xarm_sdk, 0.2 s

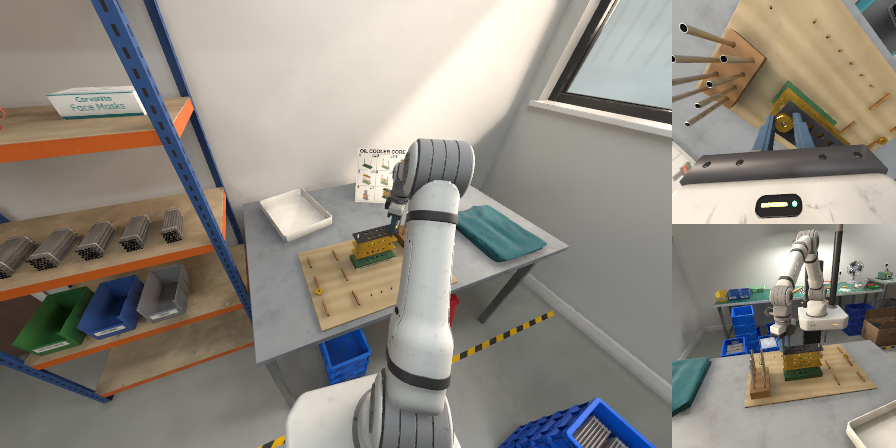R 610 -234 993, 0 0 -100, -79 61 0, 25. Base. Camera 7 131 1559, 75 -17 -64, -22 -98 0
arm.set_servo_cartesian([609.9, -234.5, 992.7, 179.9, 0.0, -127.6])
arm.set_gripper_position(192)
base.move(0.0, 0.0, 0.0)

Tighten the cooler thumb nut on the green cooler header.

arm.set_servo_cartesian([610.1, -234.5, 992.6, 179.9, 0.0, -153.6])
arm.set_gripper_position(120)
